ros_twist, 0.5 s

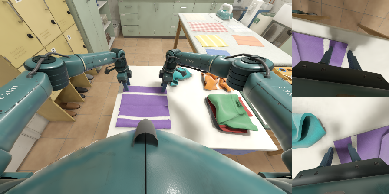R 574 -108 840, -8 14 -99, -99 6 9, 46. L 584 116 836, -9 -12 -99, 99 -6 -8, 46. Base. Head 0 52. Camera 105 0 1333, 62 0 -78, 0 -100 0

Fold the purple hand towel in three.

right_twist: {linear: {x: 0.000, y: 0.001, z: -0.002}, angular: {x: 0.00, y: 0.00, z: 0.00}}
right_gripper: {position: 0.046}
left_twist: {linear: {x: 0.000, y: 0.000, z: -0.002}, angular: {x: 0.00, y: 0.00, z: 0.00}}
left_gripper: {position: 0.046}
cmd_vel: {linear: {x: 0.000, y: 0.000}, angular: {z: 0.000}}
head: {pan: 0.00, tilt: 0.00}
